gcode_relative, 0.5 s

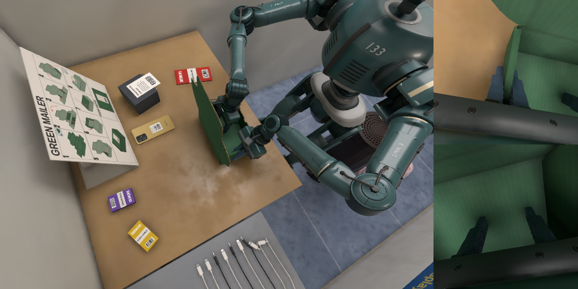R 496 -36 16, 17 1 -99, 6 -100 0, 60. L 503 122 41, 58 3 -81, 5 -100 0, 9. Base. Camera 709 345 766, -20 -36 -91, -94 33 7

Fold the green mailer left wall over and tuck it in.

T1 G91 G1 X0.0 Y0.0 Z0.0 A0.0 B0.0 C0.0 S60.0
T2 G91 G1 X0.4 Y0.1 Z-14.7 A0.0 B-0.2 C-0.1 S7.3
